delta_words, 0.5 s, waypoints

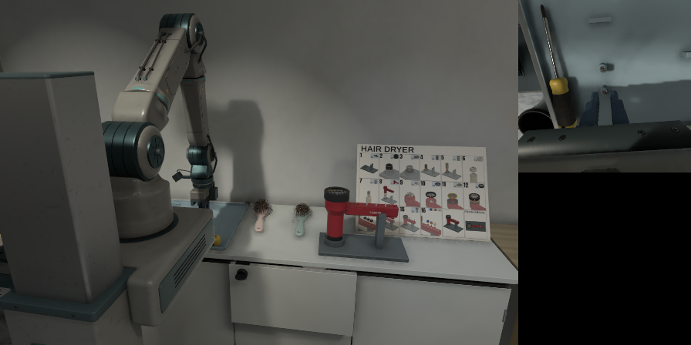R -186 507 1082, -1 100 1, 17 -1 98, 16. Base. Camera 557, -1 31 95, 100 2 0

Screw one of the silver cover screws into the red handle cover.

R down 18 tipaway 0 B500500500
